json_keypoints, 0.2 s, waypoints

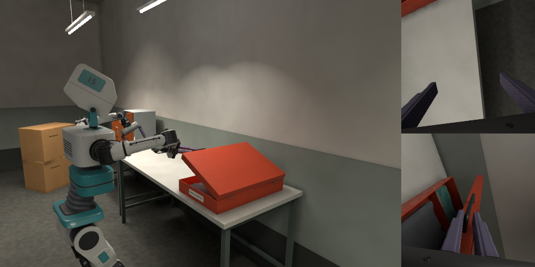R 664 -137 1071, 94 -24 -22, 11 -42 90, 18. L 480 277 1060, 41 -22 -89, -91 2 -42, 126. Base. Camera -379 -1441 1512, 64 75 -19, 76 -65 1
{"right": {"points": [550.8, -107.5, 1097.5, 662.0, -128.6, 1053.5, 666.0, -144.6, 1087.7]}, "left": {"points": [431.5, 302.9, 1166.9, 413.9, 278.1, 1029.8, 546.4, 275.7, 1090.9]}, "base": [0.0, 0.0, 0.000]}

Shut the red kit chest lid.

{"right": {"points": [551.5, -92.3, 1065.0, 662.2, -115.8, 1020.9, 666.9, -129.1, 1055.9]}, "left": {"points": [431.3, 303.0, 1167.0, 413.7, 278.1, 1030.0, 546.2, 275.7, 1091.1]}}
